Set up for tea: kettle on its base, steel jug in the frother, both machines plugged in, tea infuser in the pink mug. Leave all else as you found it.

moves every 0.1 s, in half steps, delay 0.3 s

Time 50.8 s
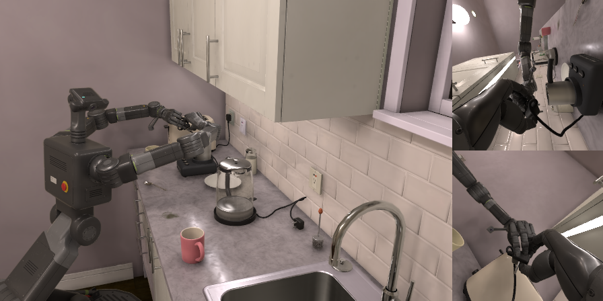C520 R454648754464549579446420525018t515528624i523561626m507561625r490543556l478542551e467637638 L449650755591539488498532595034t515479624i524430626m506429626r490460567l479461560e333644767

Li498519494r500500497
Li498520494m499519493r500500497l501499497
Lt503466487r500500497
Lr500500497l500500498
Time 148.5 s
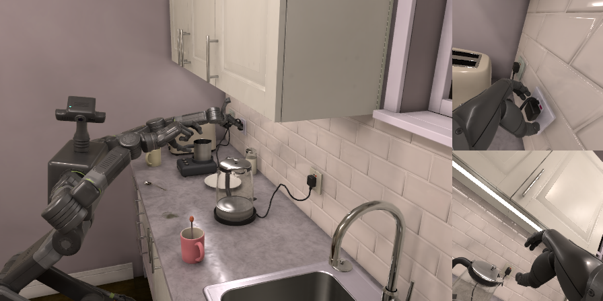C520 R475615588580551531547414519060t515509624i524584626m506584625r490540566l478539560e389643505 L520656782578556528532503405062t515492624i524415625m506416626r490458560l478461556e414650746

L458496488r500500502l500500502
L469498490
hold
Ll500500501
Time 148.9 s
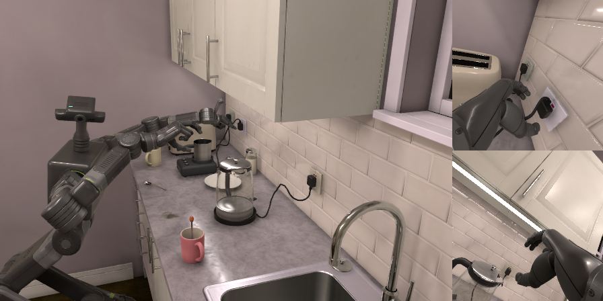C520 R475614588580551531547414519060t515509624i524584626m506584625r490540566l478539560e389643505 L511656780578556528532504405063t515492624i524414625m506415626r490460564l479461558e407650753

hold
hold
L480490493
L461484487
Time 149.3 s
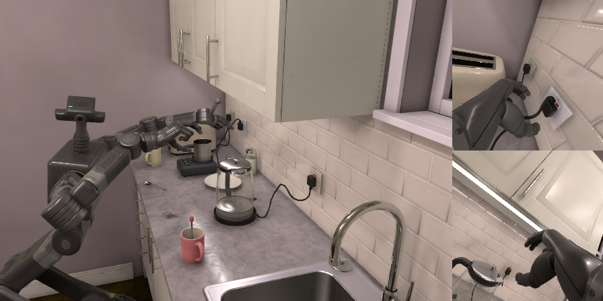C520 R475615588580551531547414519060t515509624i524584626m506584625r490540566l478539560e389643505 L508656779578556528532503405063t515492624i524414625m506415626r490460565l478461559e404651756

L438476481
L424472474
L423470473
L433474477e460490521
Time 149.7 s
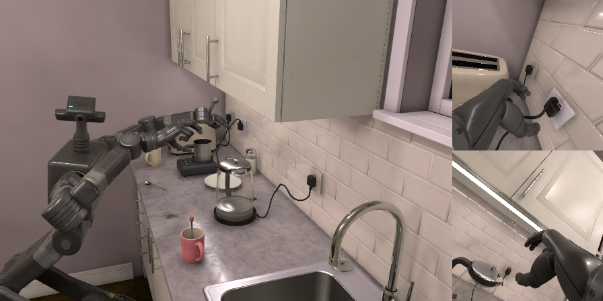C520 R475615588580551531547414519060t515509624i524584626m506584625r490540566l478539560e389643505 L503655777578556528532504405063t515492624i524414625m506415626r490460565l478461560e402651757

L451482484
L467486490
L484494494
L494496498
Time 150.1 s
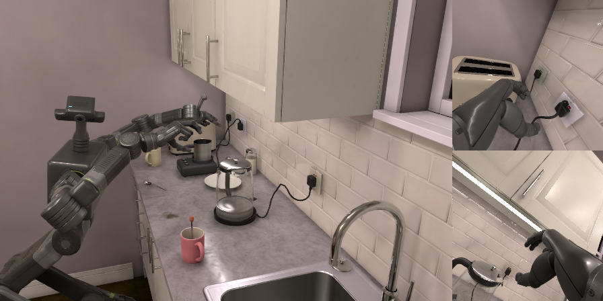C520 R475615588580551531547414519060t515509624i524584626m506584625r490540566l478539560e389643505 L491650773578556528532503405063t515492624i524414625m506415626r490460565l478461560e393650763

hold
hold
hold
hold
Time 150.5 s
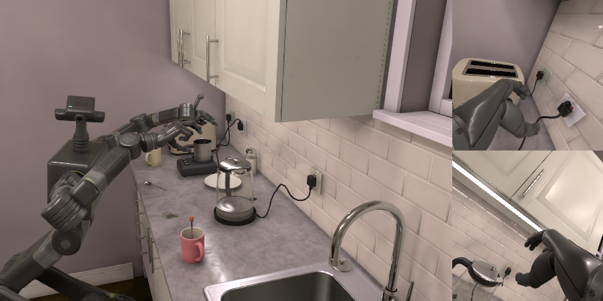C520 R475615588580551531547414519060t515509624i524584626m506584625r490540566l478539560e389643505 L486649771578556528532503405063t515492624i524414625m506415626r490460565l478461560e390650764

hold
hold
hold
hold
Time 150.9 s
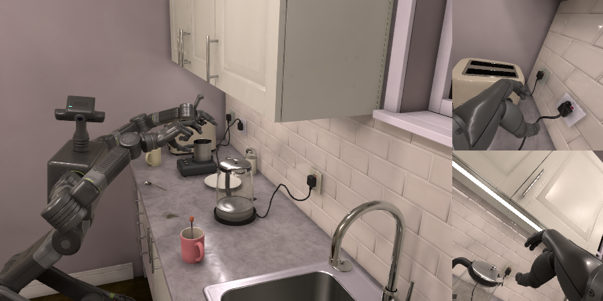C520 R475615588580551531547414519060t515509624i524584626m506584625r490540566l478539560e389643505 L486649771578556528532503405063t515492624i524414625m506415626r490460565l478461560e390650764

hold
hold
hold
hold
